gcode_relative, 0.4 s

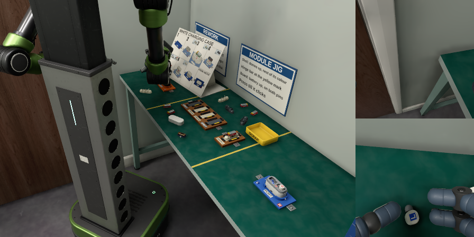R 564 108 843, 54 46 -70, 79 -56 25, 27, tips 0 -22 129, 12 21 130, -12 22 130. L 305 269 948, 67 47 -58, 58 -82 0, 126, tips 0 75 145, 12 -74 147, -12 -74 147. Base. Camera -815 -770 1551, 75 37 -55, 45 -89 1

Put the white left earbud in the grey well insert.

T1 G91 G1 X0.4 Y-2.8 Z-25.1 A0.0 B0.0 C-0.5 S26.7
